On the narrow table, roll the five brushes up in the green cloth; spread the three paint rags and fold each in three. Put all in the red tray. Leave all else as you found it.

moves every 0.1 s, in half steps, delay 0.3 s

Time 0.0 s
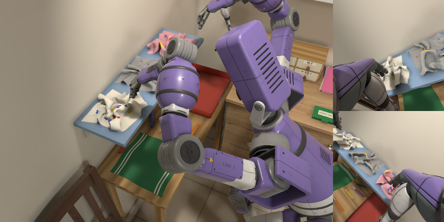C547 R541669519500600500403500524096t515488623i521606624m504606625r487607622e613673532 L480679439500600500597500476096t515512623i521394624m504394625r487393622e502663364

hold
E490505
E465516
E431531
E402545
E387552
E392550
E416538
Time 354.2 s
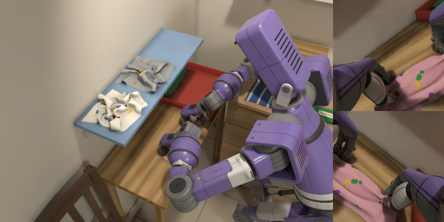C547 R514788495498600501409498541000t516542623i521555625m504554624r488550622e591738539 L494788457504600498589495455021t515468623i521433624m504431624r487433622e503729372

L503500498t500496500i500504500m500503500r500503500
L505500497t500496499i500504499m500503500r500503500
L505502497t500495499i500505499m500503500r500503500
L503502498t500494498i500506498m500504499r500503500
L503502498
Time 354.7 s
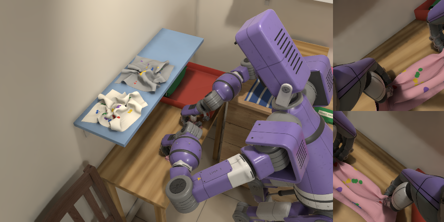C547 R514788495498600501409498541000t516542623i521555625m504554624r488550622e591738539 L495788456504600497589495455003t517456619i521441623m504437623r487436622e503729371

L505502497t500494498i499507498m500503500r500502500
L505502497
Lt500493498i499508498m500503500r500502500
Lm500503499
Lt500492497i500509497m500503499
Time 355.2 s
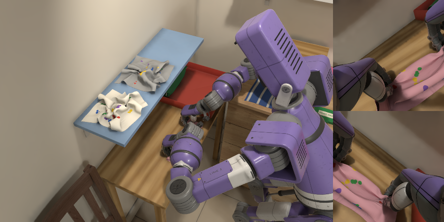C547 R514788495498600501409498541000t516542623i521555625m504554624r488550622e591738539 L496788456504600497589495455000t517455620i521441624m504440624r487441622e504729371

Lt500491497m500504499r500501500
Lr500501500
hold
Lt500491496i500510497r500501500
Lr500501500
Lm501504499
L501502502r500501500
R500494500 L503496501501500502500t500490496
R502488499 L504488500
R502482499 L502484499502500503500i499510497m500504499
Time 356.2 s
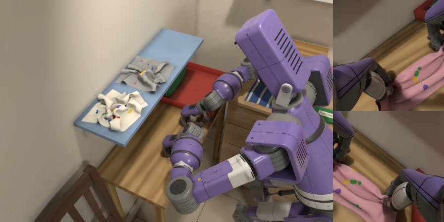C547 R514788495498600501409498541000t516542623i521555625m504554624r488550622e591738539 L496788455504600497589495455000t517455621i522441625m504441624r487444622e504729371

R502480499 L502480499503500505500r500501500
R502476499501502502500m500497499 L502476499504500507500
R502472499501502506500e497486507 L500474500505500509500t500489495i499511496
R503472498502502508500 L500474500504500510500m500504498
R504472500504502507500 L502472499504500510500
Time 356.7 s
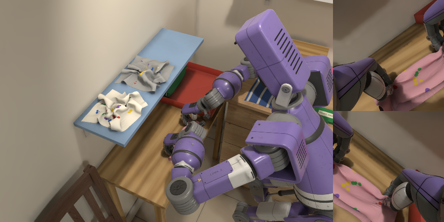C547 R515784494498600501409498541000t516543623i521555625m504553624r488550622e591737539 L497784455501600499589499455000t517456621i521441625m505443624r487445622e504728370

R503470501504502507500 L502470499505500509500t500489496
R503470498504502507500 L500470500505500509500e498486497
R503468501504500507500 L499468503504502510500r500501500e496484500
R500468504504500510500 L499468505505502511500i499512496
R500466507505502511500 L498466508506502510500t500488495
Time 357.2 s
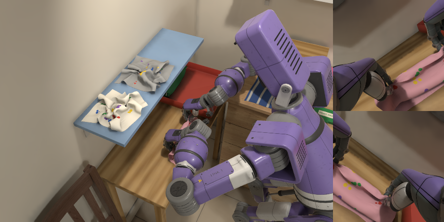C547 R515776494491600504410490543000t516543623i521555625m504553624r488550622e591734540 L497776455492600504589509455000t517455622i521441625m504443624r487446622e504727368

R500464507505502511500 L499464510506502510500
R500464507506502510500 L498464508505502511500
R501468509505502509500 L499468510505500511500
R500482504503500505500 L498480508
R499494503e502492503 L499494503501500502500
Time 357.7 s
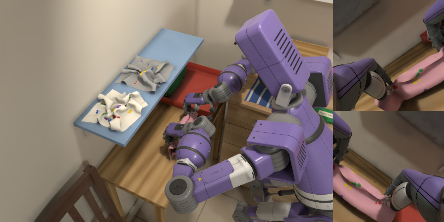C547 R515767496483598508412481543000t516543623i521555625m504553624r488550622e591731542 L496768457483598509587519454000t517455622i521441626m504443624r487447622e503724369

Re499492503
hold
hold
hold
hold
